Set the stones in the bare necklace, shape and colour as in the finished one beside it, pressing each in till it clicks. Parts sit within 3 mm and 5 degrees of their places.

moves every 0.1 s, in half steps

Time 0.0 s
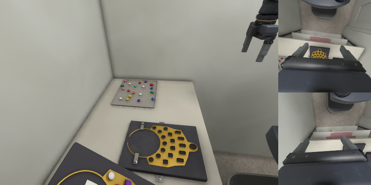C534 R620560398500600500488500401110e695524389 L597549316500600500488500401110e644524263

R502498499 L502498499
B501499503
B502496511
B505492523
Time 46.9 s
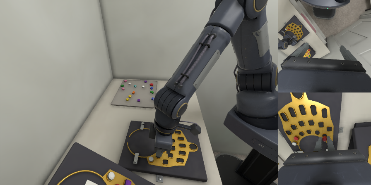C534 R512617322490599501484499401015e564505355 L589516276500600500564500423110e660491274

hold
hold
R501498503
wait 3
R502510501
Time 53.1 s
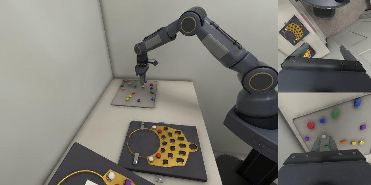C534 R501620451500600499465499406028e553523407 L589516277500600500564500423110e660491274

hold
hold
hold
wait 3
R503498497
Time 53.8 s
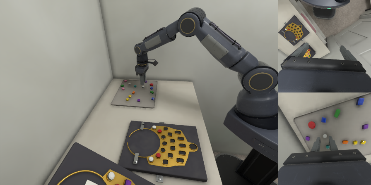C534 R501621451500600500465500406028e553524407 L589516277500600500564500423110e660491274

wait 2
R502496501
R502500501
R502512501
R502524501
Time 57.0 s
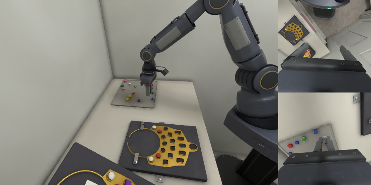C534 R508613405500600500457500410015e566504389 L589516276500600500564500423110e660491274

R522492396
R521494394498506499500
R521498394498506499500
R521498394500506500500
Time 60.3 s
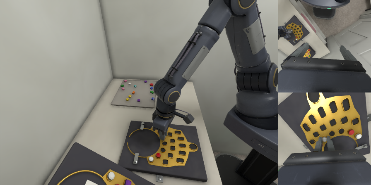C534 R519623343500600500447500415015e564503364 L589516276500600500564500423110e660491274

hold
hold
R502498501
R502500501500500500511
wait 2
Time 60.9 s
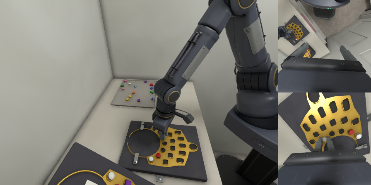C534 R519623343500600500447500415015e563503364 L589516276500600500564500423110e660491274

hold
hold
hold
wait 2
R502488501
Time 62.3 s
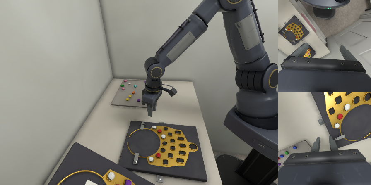C534 R508614374496600501452499412029e567501378 L589516277500600500564500423110e660491274

R464494602504494506500
R463496604504494506500
R465498605502494505500
R466498603502494505500
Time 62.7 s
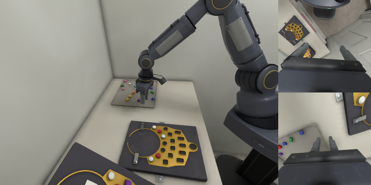C534 R500614397492600503456500410029e564504384 L589516276500600500564500423110e660491274

R464498606504494506500
R463500604504494506500
R464500602502494505500
R466502603502494505500e474538546
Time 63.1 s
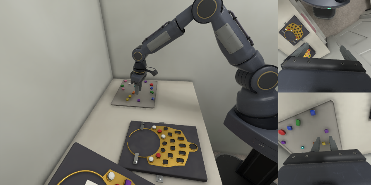C534 R491614419489599505460500408029e559510392 L589516276500600500564500423110e660491274

R464504606504494506500
R465504605502494505500
R463506604502494505500
R463508604501494507500
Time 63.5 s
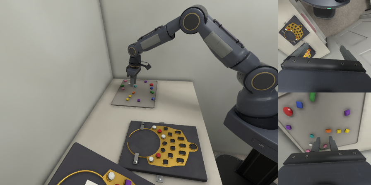C534 R483616442485599505465500406029e553520402 L589516277500600500564500423110e661490274

R466510603503494508500
R469510589
R475512574502496505500
R482512553
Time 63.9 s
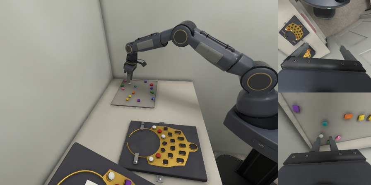C534 R477619460482598506468500405029e548536412 L589516277500600500564500423110e661490274

R491508533
R496504516
hold
hold
hold
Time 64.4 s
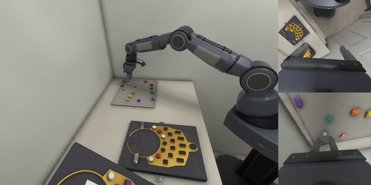C534 R476620463481598506468500405029e547541415 L589516276500600500564500423110e661490274

R503510499
R501522498
R503526499
R503520499
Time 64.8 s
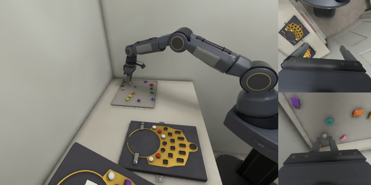C534 R475624463481598506468500405029e547543415 L589516277500600500564500423110e661490274

R503512499
R503506499
hold
hold
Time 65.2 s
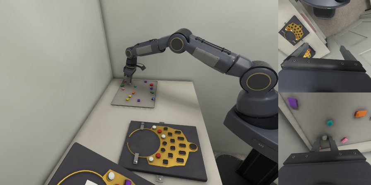C534 R475627463481598506468500405029e547544415 L589516277500600500564500423110e661490274

R503498499500500500471
hold
hold
hold
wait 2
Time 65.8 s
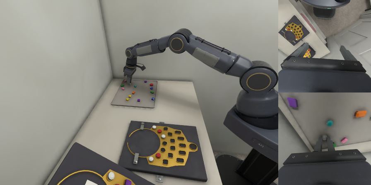C534 R475627463481598506468500405016e546544415 L589516277500600500564500423110e661490274

hold
hold
R502484501
R503470497
R511460474
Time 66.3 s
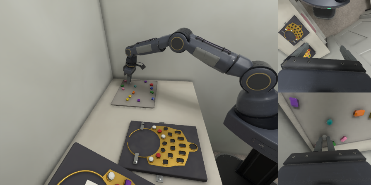C534 R475624463481598506468500405015e547542415 L589516277500600500564500423110e661490274

R517458449500496500500
R526462422500492500500
R532470403500488500500
R534476393500486500500
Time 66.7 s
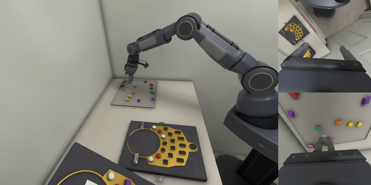C534 R480617448480598505473500404015e552525407 L589516276500600500564500423110e661490274

R535480391500486500500
R535484391500488500500
R536488394499488497500
R536490394499486497500
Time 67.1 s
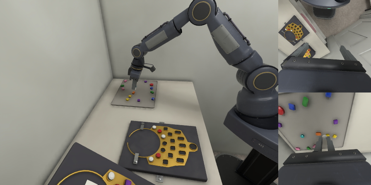C534 R487613424480598504482500402015e559512397 L589516276500600500564500423110e660490274

R535492391500486500500
R535492391500486500500
R535492391498486499500
R534494393498488499500
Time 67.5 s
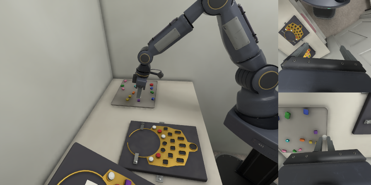C534 R494612400480598502493500400015e565504390 L589516276500600500564500423110e660490274

R535496391500488500500
R534496393500486500500
R534498393500486500500
R534498393500486500500
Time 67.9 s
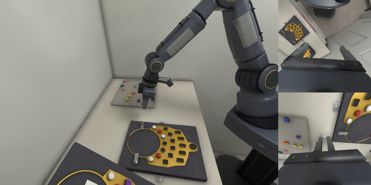C534 R501612377480598500503500400015e569500384 L589516276500600500564500423110e660490274

R532500392500486500500
R534502393498488499500
R534504393498488499500
R535506391500486500500
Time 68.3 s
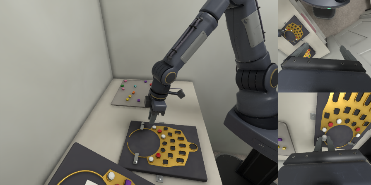C534 R508613353480598498512500401015e570499377 L589516276500600500564500423110e660490274

R534508393500486500500
R531512405500488500500
R524512421500490500500
R517512444
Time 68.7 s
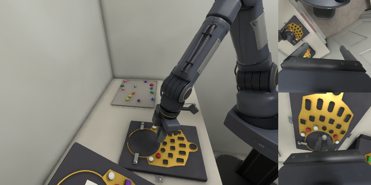C534 R514615333481598497521501402015e568500366 L589516276500600500564500423110e660490274

R512510466
R506506485
hold
hold
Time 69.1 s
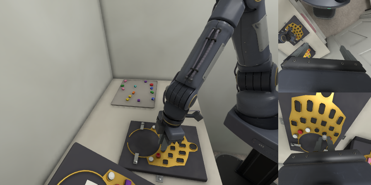C534 R515617328481598496522500402015e567501363 L589516276500600500564500423110e661490274

R502498501
R502500501
R504510502500498500500
R504520502
R502522501
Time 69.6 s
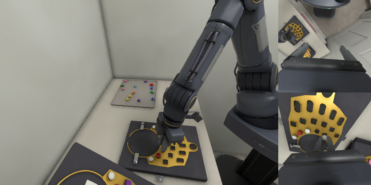C534 R515619328481598496523500403015e566502362 L589516276500600500564500423110e661490274

R502518501
R502514501
R502514501
R502518501
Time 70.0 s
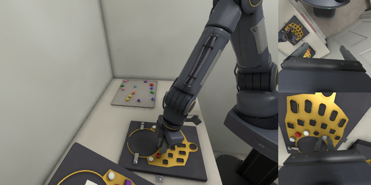C534 R515622328481598496523500403015e564503360 L590516276500600500564500423110e660490274

R502526501500500500500
hold
hold
hold
hold
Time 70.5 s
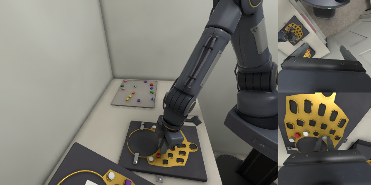C534 R515623328480598495523500403015e564503360 L590516276500600500564500423110e660490274

R502510501
R504500502
R504496502
hold
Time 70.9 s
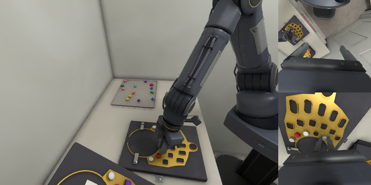C534 R515623328481598496523500403015e565503360 L589516276500600500564500423110e660491274

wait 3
R502498501
R502500501500500500510
R502500501500500500509
hold
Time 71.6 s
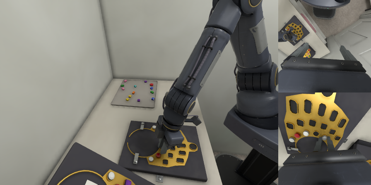C534 R515623328481598495523500403015e564503360 L590516276500600500564500423110e661490274

hold
hold
hold
hold
hold
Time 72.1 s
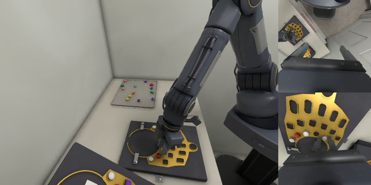C534 R515623328481598496523500403024e564503360 L589516276500600500564500423110e660490274

R502486501
R502474505
R497468529500502500500
R490468556501504498500
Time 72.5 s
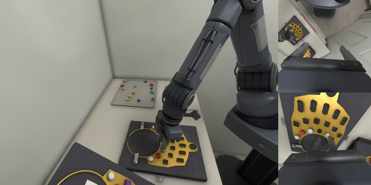C534 R514618332481598496522500402024e567501364 L589516276500600500564500423110e660490274

R482476584501508498500
R479484602500512496504
R476488614500516494500
R477490612502516494500
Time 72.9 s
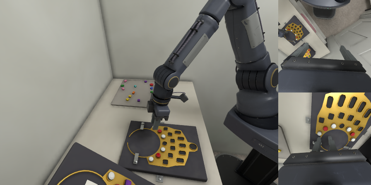C534 R509614354484599498512500401024e568499376 L589516277500600500564500423110e660490274

R478494610502514496500
R479496608500514496500
R477496612500514494500
R476498609502514494500
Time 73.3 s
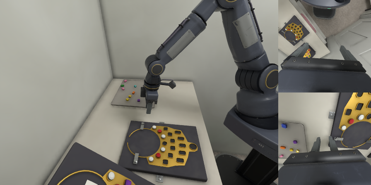C534 R504614378488599499502500400028e568501384 L589516277500600500564500423110e660490274

R475500611502514496500
R479500608500514496500
R479500613500516496500
R478502610500514496500
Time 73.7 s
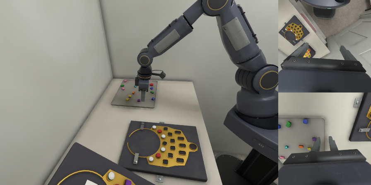C534 R499614402492600500491500400028e564505390 L589516277500600500564500423110e660490274

R477502607500514496500
R478504610500514496500
R478506606500514496500
R477506607500514496500
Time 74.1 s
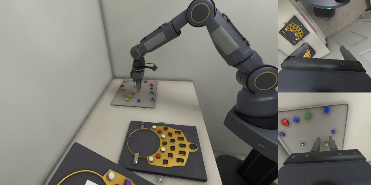C534 R493616426496600500481499402028e557514397 L589516277500600500564500423110e661490274

R479508608500514496500
R479510608500516496500
R480512594500514496500
R484514580501510498500
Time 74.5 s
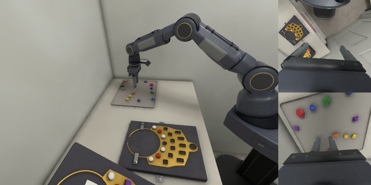C534 R488619448500600499470499404028e549528406 L589516277500600500564500423110e661490274

R490512556
R492510534500502500500
R498504516
hold
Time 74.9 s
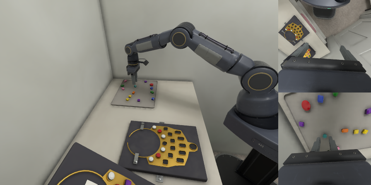C534 R487621454500600499469499405028e547537411 L589516277500600500564500423110e661490274

R503496499502500501500
hold
hold
R502512501
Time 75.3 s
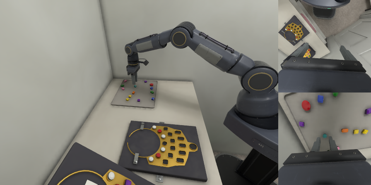C534 R487621454500600500469500405028e547536411 L589516276500600500564500423110e661490274

R502526501
R501528498
R501520498
R503510499
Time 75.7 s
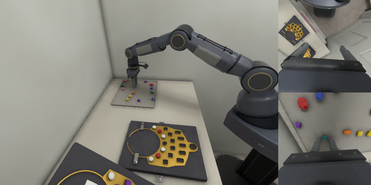C534 R486627454500600500469500405028e546539411 L589516277500600500564500423110e661490274

R504506500
hold
R502500501
R502498501500500500471
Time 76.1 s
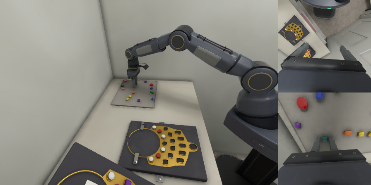C534 R486627454500600500469500405028e546540411 L589516276500600500564500423110e661490274

hold
hold
hold
hold
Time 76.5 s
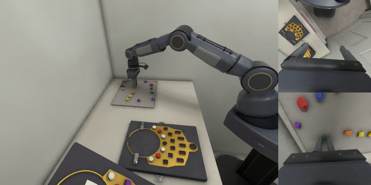C534 R487627454500600500469500405015e546540411 L589516277500600500564500423110e661490274

hold
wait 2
R503484499
R504472495
R510460476
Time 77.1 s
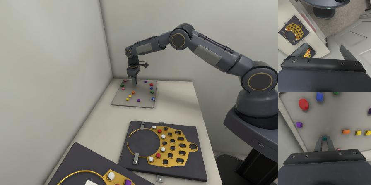C534 R487624454500600500469500405015e546538411 L589516277500600500564500423110e661490274

R516458452
R523458425500498500500
R528468408500496500500
R530476398500496500500
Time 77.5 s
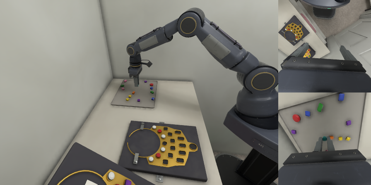C534 R491616436500600500471500404015e551523403 L589516276500600500564500423110e661490274

R531482396500496500500
R532484398498496499500e533448468
R531486394498496499500
R531488394500496500500
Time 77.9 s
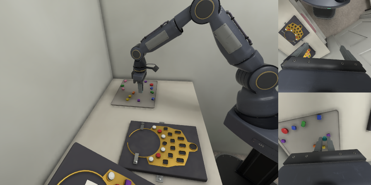C534 R497614414500600500473500404015e558511394 L589516277500600500564500423110e661490274

R531490396500496500500
R531492394500496500500
R530494398500496500500
R531496396498496499500
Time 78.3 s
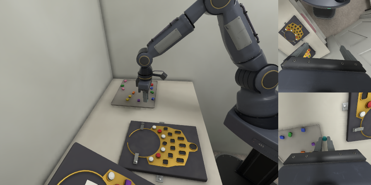C534 R504612391499600501476500403015e564504387 L589516276500600500564500423110e661490274

R531496396498496499500
R531498394500496500500
R531498394500496500500
R531500394500496500500
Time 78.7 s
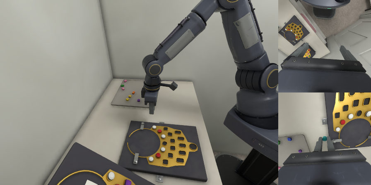C534 R510612368500600500479500402015e567501381 L589516276500600500564500423110e661490274

R530504398500496500500
R531506396498496499500
R531508396498496499500
R527510409500496500500
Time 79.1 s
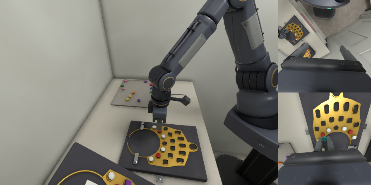C534 R516614346500600500482500402015e566501373 L589516276500600500564500423110e661490274

R523514425500496500500
R517514449
R511512468
R506506485
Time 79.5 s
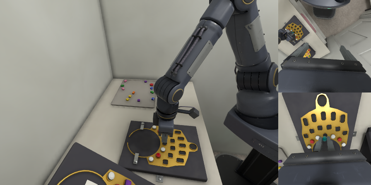C534 R519617336500600500483500401015e564502366 L589516276500600500564500423110e661490274

hold
hold
R502498501
R503500499
R503510499
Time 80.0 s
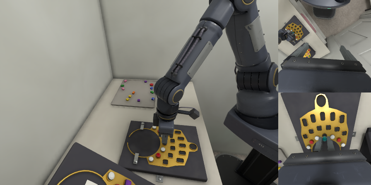C534 R519618335500600500483500401015e564502366 L589516276500600500564500423110e661490274

R504520502
R504520502
R502516501
R502514501
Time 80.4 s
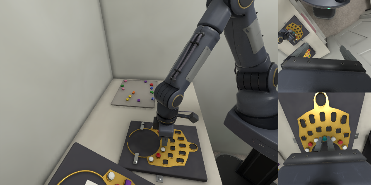C534 R519622336500600500483500401015e562504364 L589516276500600500564500423110e661490274

R502516501
R502516501
R502524501
R502522501
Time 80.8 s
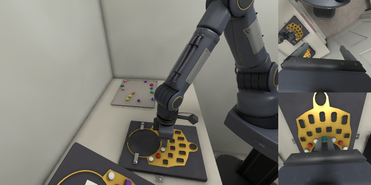C534 R519623336500600500483500401016e561505364 L590516276500600500564500423110e661490274

hold
hold
R502510501
R504500502
R502496501
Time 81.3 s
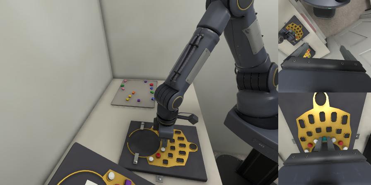C534 R519623336500600500483500401015e561505364 L589516276500600500564500423110e660490274

hold
R502494501
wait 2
R502498501
R502500501500500500510
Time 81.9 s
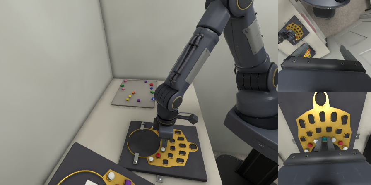C534 R519623336500600500483500401015e561505364 L589516276500600500564500423110e661490274

R502500501500500500506
hold
hold
hold
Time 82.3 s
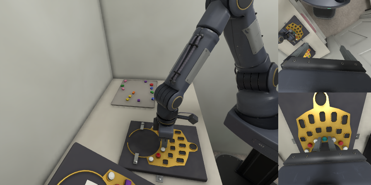C534 R519623336500600500483500401021e561505364 L589516276500600500564500423110e661490274

hold
R502488501
R500474504
R495466522
